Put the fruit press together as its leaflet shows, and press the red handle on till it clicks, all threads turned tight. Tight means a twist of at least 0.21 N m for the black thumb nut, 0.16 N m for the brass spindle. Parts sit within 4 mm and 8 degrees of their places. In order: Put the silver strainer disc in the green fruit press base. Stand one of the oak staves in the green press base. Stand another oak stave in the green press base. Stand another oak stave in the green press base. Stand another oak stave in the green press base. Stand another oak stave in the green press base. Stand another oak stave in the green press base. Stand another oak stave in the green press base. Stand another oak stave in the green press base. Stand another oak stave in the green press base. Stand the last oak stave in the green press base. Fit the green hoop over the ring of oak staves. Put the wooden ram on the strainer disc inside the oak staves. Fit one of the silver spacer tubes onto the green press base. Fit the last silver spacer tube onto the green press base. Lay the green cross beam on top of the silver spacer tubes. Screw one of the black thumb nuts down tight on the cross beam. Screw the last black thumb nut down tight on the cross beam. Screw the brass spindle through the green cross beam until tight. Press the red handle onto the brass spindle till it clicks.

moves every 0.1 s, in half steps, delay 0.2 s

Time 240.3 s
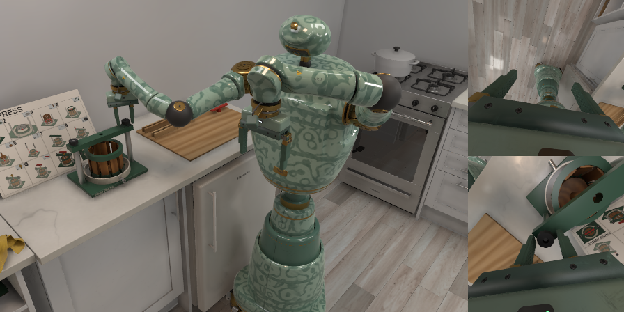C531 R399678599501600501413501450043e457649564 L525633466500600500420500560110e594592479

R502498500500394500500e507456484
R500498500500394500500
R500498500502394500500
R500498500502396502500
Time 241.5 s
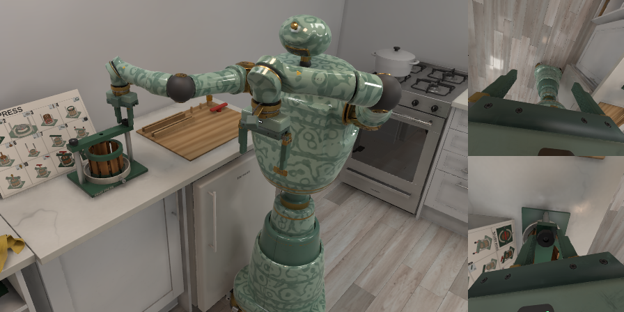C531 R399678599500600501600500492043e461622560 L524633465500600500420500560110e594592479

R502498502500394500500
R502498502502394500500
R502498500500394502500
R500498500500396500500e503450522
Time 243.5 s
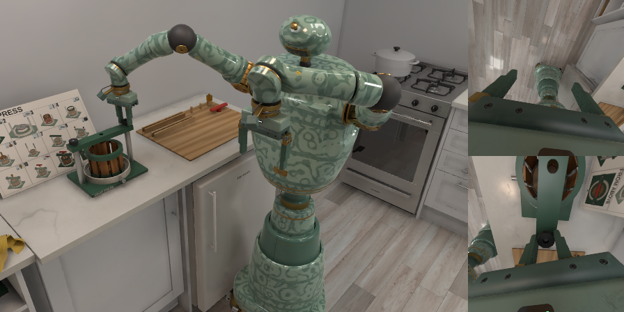C531 R399678599500600501409499540030e461589580 L525633465500600500420500560110e594592479

R500500502500508500500
R502500502500546500500
R502500502500584500500
R502500502500602500500
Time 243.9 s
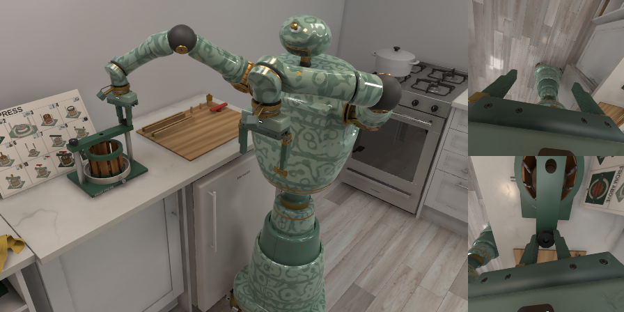C531 R399678599500600501421499561030e461591578 L524633465500600500420500560110e594592479

R502500500500606500500e501534466
R502500500500606500500
R502500500500606500500
R502500500500604500500
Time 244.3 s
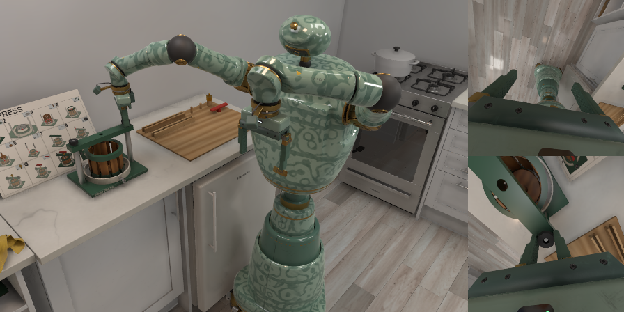C531 R399678599500600501479499598030e461598571 L524633466500600500420500560110e594592479

R502500500500604500500
R502500500500604500500
R502500500500604500500
R502500498500606500500e499542482
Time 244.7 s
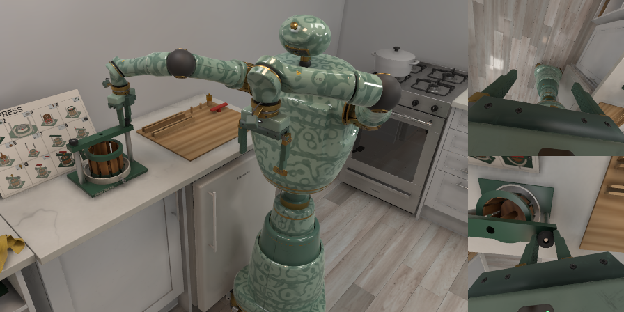C531 R399678599500600501556499583030e461608565 L524633466500600500420500560110e594592479

R502500498502606500500
R502498498502604500500
R500498498500604500500
R500498498500604500500e500538492
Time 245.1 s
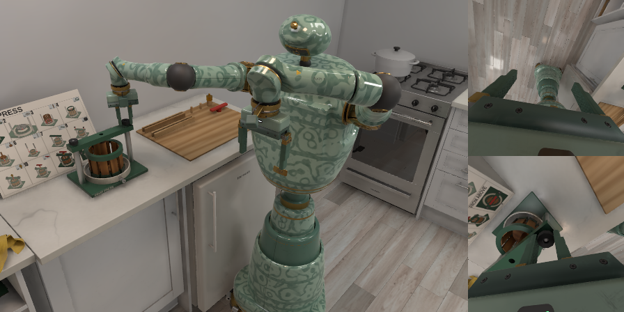C531 R399678599500600501600500507030e461618561 L524633466500600500420500560110e594592479

R500498498500604502500
R500500498500604502500
R500500498500604500500
R500500498500604500500
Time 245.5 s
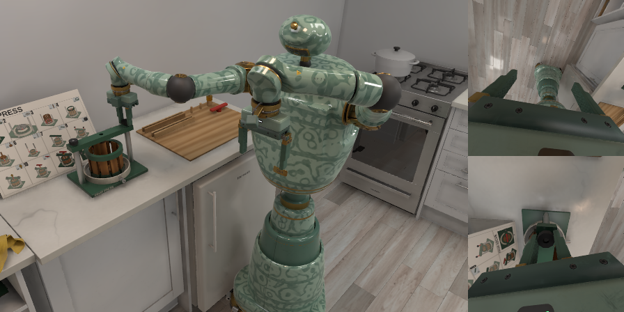C531 R399678599500600501574501433030e460627560 L524633466500600500420500560110e594592479

R498500498500604502500
R498500500500606502500e496538504
R498500500500606502500
R498500500500604500500
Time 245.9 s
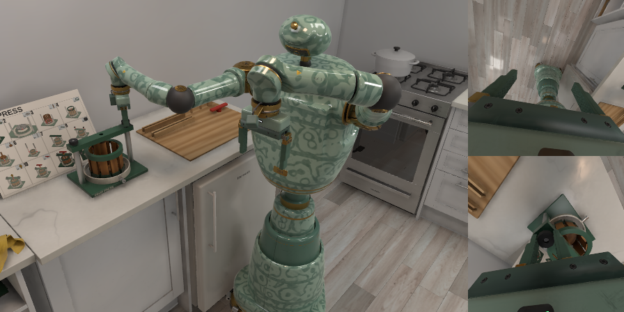C531 R399678599500600501513501401030e459636560 L525633466500600500420500560110e594592479

R498500500500604500500
R500500500500604502500
R500500500500604502500
R500500500500604500500
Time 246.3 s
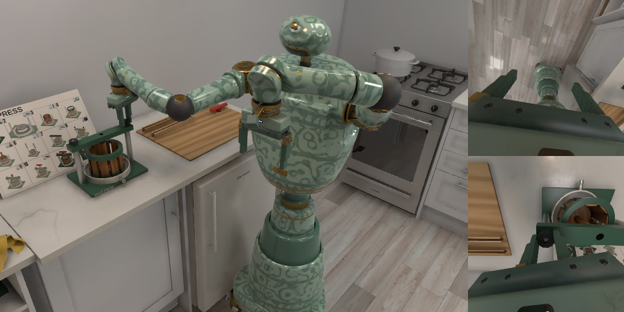C531 R399678599500600502430502429029e458645563 L524633466500600500420500560110e594592479

R498500502500598500500
R498500502500560500500
R498500502500520500500
hold
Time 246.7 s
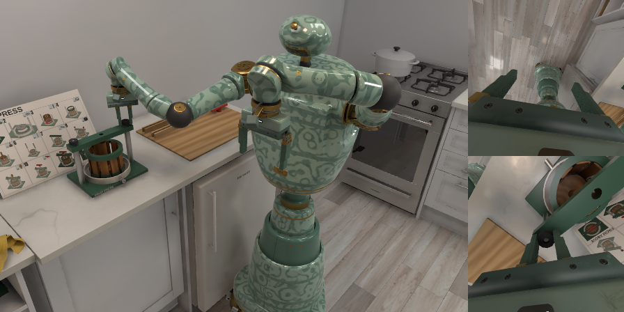C531 R399678599501600502403501477029e457652566 L525633465500600500420500560110e594592479

hold
R500500502500500500514
hold
hold
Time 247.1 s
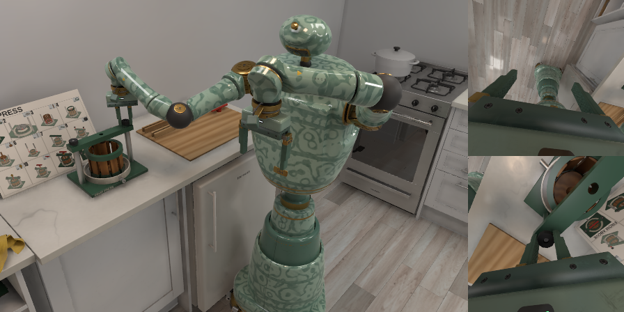C531 R399678599501600502402501479043e457652566 L525633465500600500420500560110e594592479

R500498502
R502498500500474500500
R500498500500432500500e505474486
R500498500500404500500
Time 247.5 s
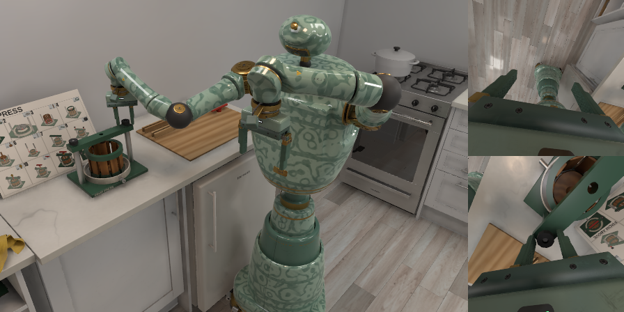C531 R399678599501600502407501464043e457651566 L525633466500600500420500560110e594592479

R500498500500394500500
R502498500500394500500
R502498500500394500500
R500498500500394500500
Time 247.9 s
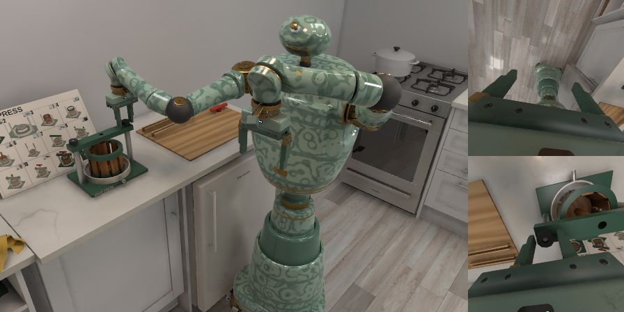C531 R399678599500600501452501412043e458643562 L525633465500600500420500560110e594592479

R500498500502394500500
R502500500502394500500e506454492
R502500500500396500500
R502498500500396500500
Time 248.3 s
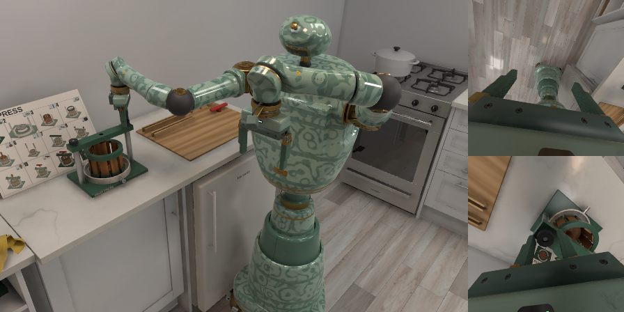C531 R399678599500600501541501409043e460634560 L524633465500600500420500560110e594592479

R502498502502394500500
R500498502500394500500
R500498500500394500500
R502498500500396500500e504452506
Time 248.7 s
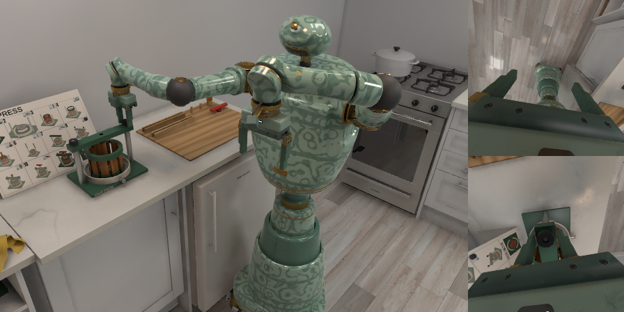C531 R399678599500600501595500468043e460625560 L524633465500600500420500560110e594592479

R502498502500396500500
R502498502500394502500
R502498502500394502500
R502498500502394500500
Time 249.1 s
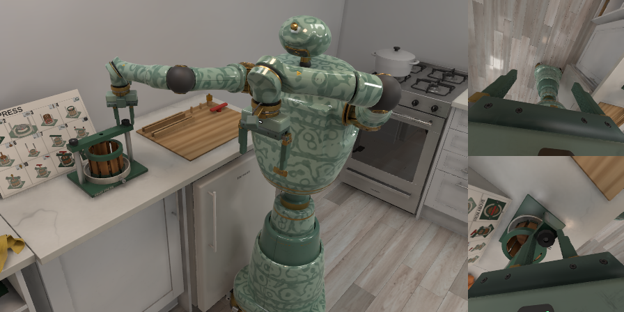C531 R399678599500600500593500537043e461615562 L525633465500600500420500560110e594592479

R500498500502394500500e501454520
R500498500500396500500
R500498502500396500500
R502498502500394500500
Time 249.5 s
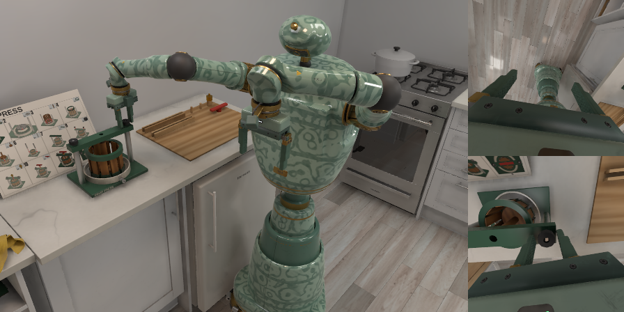C531 R399678599500600501527499596043e461605566 L524633465500600500420500560110e594592479

R502498502500394500500
R500500502500394500500
R500498502500394500500e498458540
R500498500500408500500
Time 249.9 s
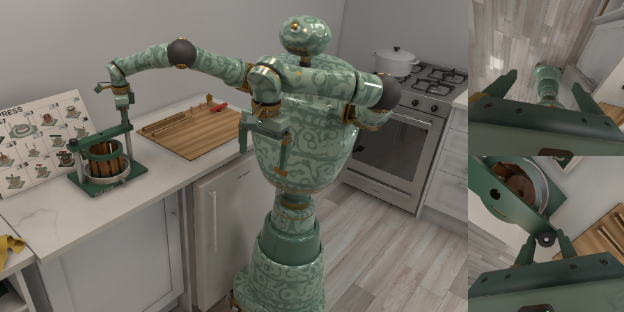C531 R399678599500600501448499585043e461597572 L525633465500600500420500560110e594592479

R500498500500432500500
R502498502500458500500
R502498500500482500500
hold
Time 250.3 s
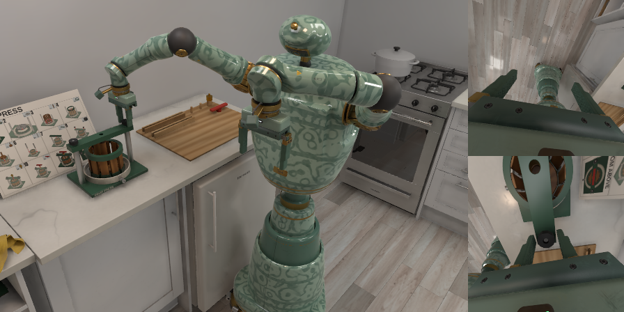C531 R399678599500600501416499555043e461591579 L525633465500600500420500560110e594592479

hold
R500500502500500500460
R500500502500500500460
R500500500500502500460
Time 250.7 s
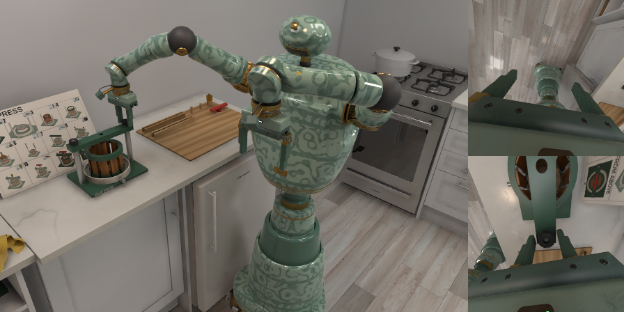C531 R399678599500600501415499553041e461591579 L525633465500600500420500560110e594592479

hold
R502500500500524500500
R502500500500566500500
R502500500500594500500
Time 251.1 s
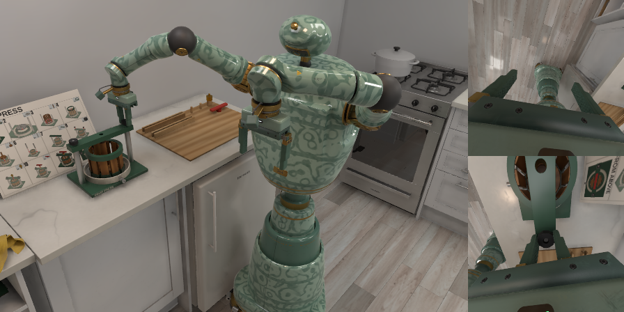C531 R399678599500600501424499565029e461591578 L524633466500600500420500560110e594592479

R502500500500602500500
R502500500500602500500
R502500500500602500500
R502500500500604502500e501536474
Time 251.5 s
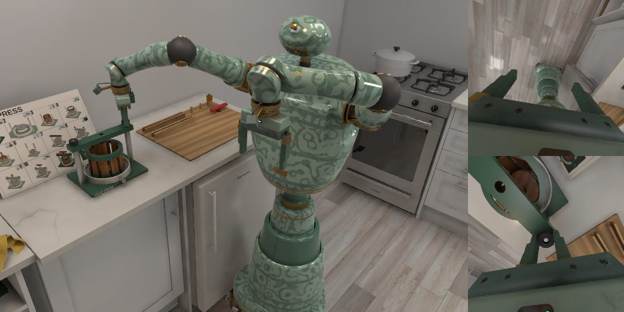C531 R399678599500600501482499598029e461599570 L524633466500600500420500560110e594592479

R502500498500604502500
R502500498500602500500
R502500498500602500500
R502500498500602502500
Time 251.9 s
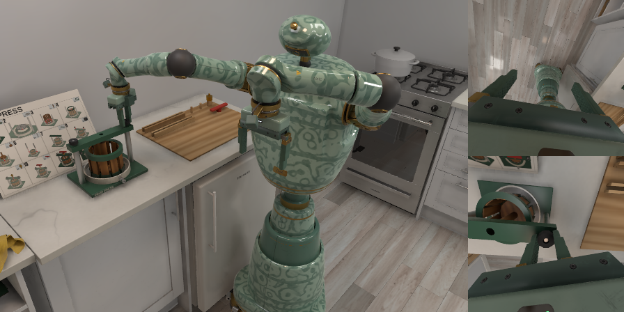C531 R399678599500600501557499582029e461608565 L524633466500600500420500560110e594592479

R502498498500602502500
R502498498500602500500
R500498498500602500500e500540490
R500498498500604502500
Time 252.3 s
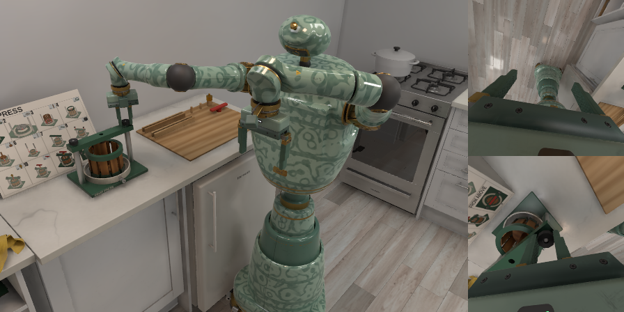C531 R399678599500600501600500507029e461618561 L524633466500600500420500560110e594592479

R500498498500604502500
R500498498500602500500
R500498498500602500500e498538498
R500498498500602502500
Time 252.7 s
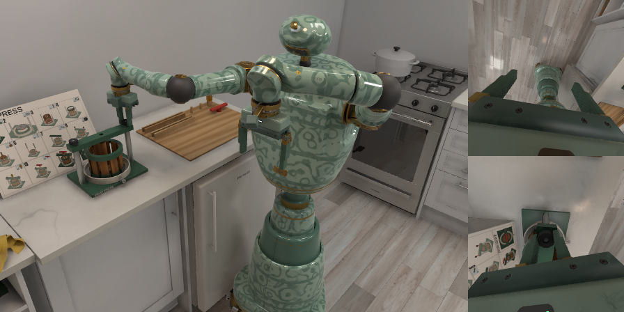C531 R399678599500600501575500434029e460627560 L524633466500600500420500560110e594592479

R498498498500602500500
R498498498500602500500
R498498498500602502500
R498498498500604502500e496536506
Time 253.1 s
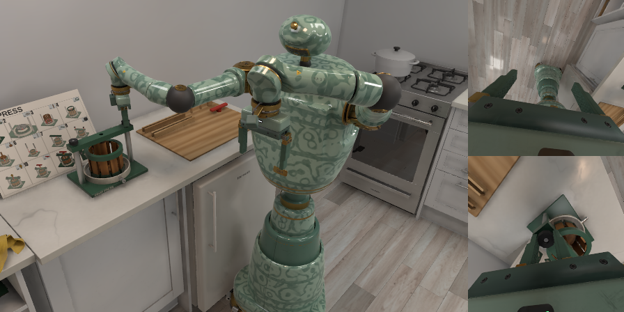C531 R399679599501600501516501401029e459636560 L525633466500600500420500560110e594592479

R498498500500604500500
R498498500500602500500
R498498500500602500500
R498498500502602500500
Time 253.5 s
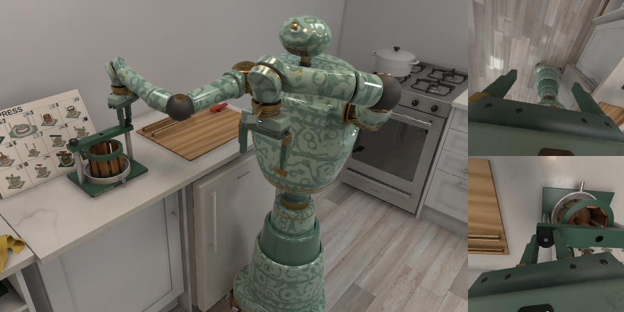C531 R399679599501600501433501425029e458644562 L525633466500600500420500560110e594592479

R500498500502604500500
R500498500500580500500
R500498500500538500500
hold
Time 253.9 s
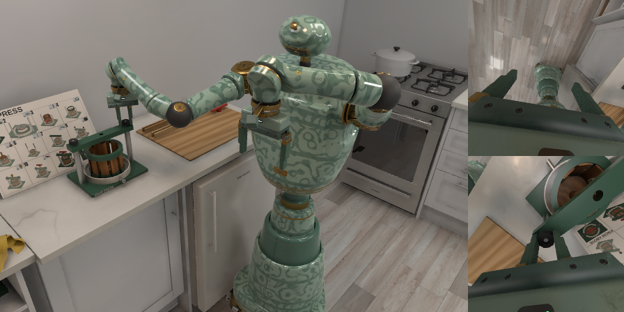C531 R399679599501600501402501478029e457652565 L524633466500600500420500560110e594592479

hold
hold
R500498500500498500514
hold
hold
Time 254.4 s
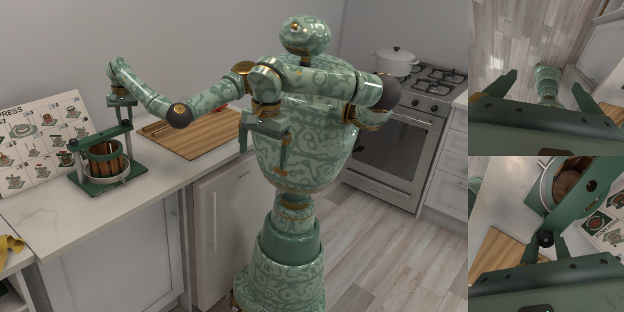C531 R399679599501600501402501482034e457652566 L525633466500600500420500560110e594592479

hold
R500498504500476500500
R500500502500432500500
R502500500500404500500e507466482
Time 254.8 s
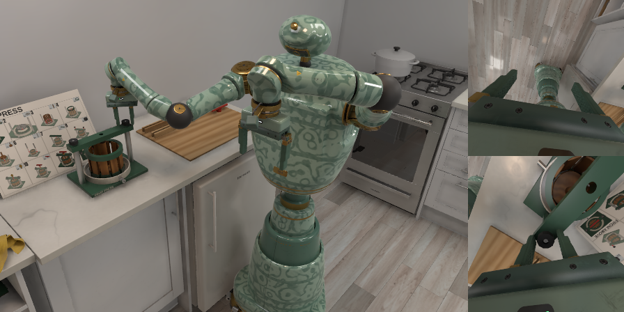C531 R399679599501600501402501479043e457651566 L525633465500600500420500560110e594592479

R502498500500396500500
R500498500502394502500
R500498500502394502500
R500498500500394500500
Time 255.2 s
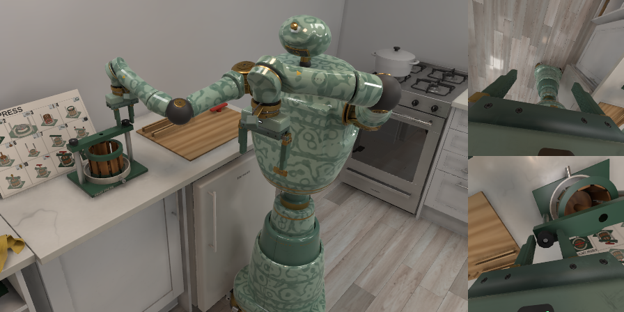C531 R399679599500600501449501414043e458644562 L525633465500600500420500560110e594592479

R500498500500394498500
R502498500502394500500e506454492
R502498500502396500500
R502498500500396500500
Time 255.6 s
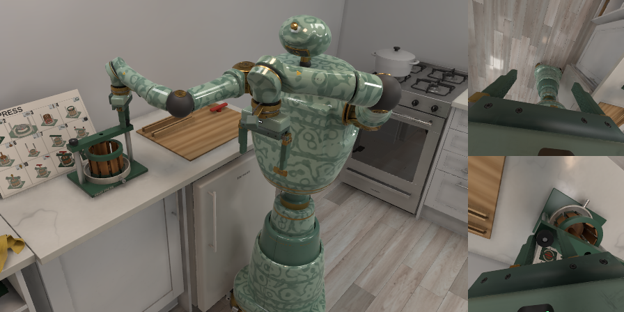C531 R399679599500600501528501404043e460635560 L524633466500600500420500560110e594592479

R502498502500394500500
R502498502502394500500
R502498500502394500500e506452502
R502498500500394500500
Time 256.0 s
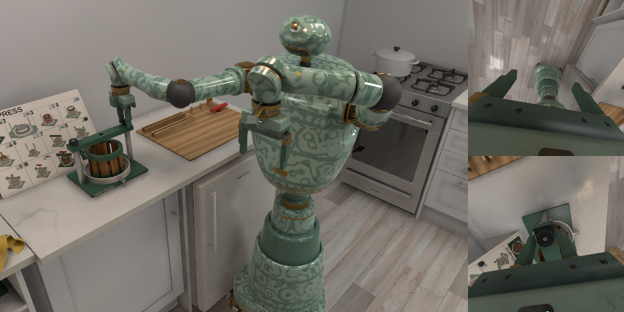C531 R399678599500600501584500445043e460626560 L524633465500600500420500560110e594592479

R502498500500396500500
R500498502500396502500
R500498502500394500500
R502498502502394500500
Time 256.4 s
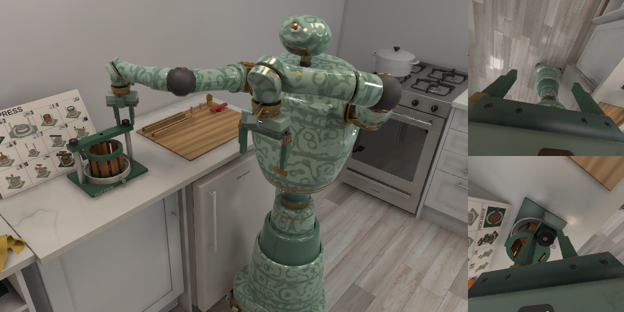C531 R399678598500600501597500523043e461616561 L525633465500600500420500560110e594592479

R502498502500394500500e505452518
R502500502500396500500
R500498500500396500500
R500498502500394500500
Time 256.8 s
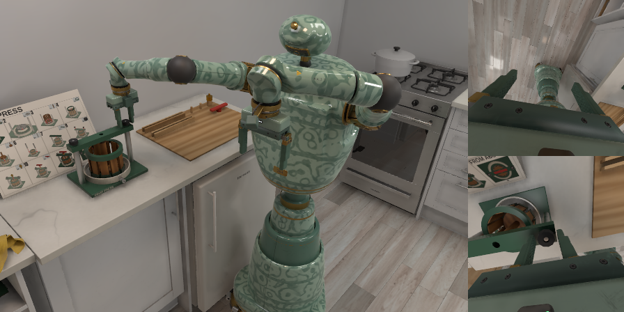C531 R399679599500600501540499591043e461606565 L525633465500600500420500560110e594592479

R500498502500394500500
R500498502500394500500e499456534
R500498500500394500500
R502498500500408500500
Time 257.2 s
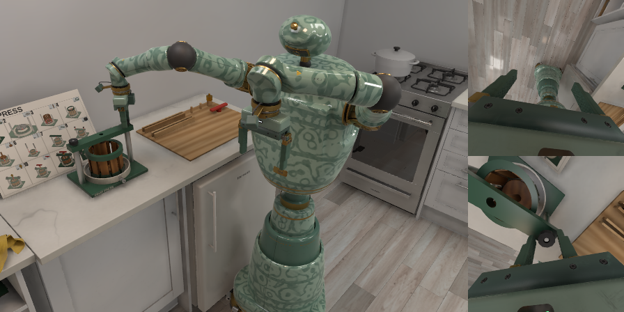C531 R399678599500600501461499592043e461597572 L524633465500600500420500560110e594592479

R502500502500432500500
R500500500500458500500
R500498500500482500500
hold
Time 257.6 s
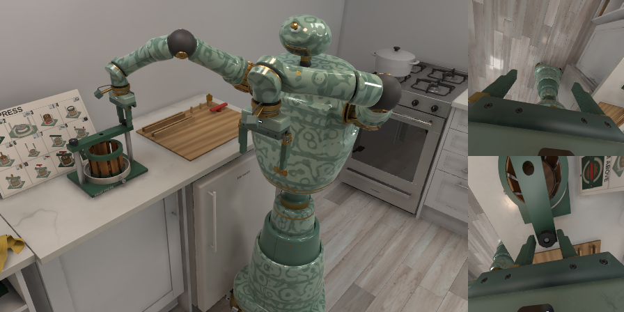C531 R399679599500600501420499560043e461592577 L525633465500600500420500560110e594592479

hold
R502500502500502500460
R502500502500500500460
R500500500500500500462
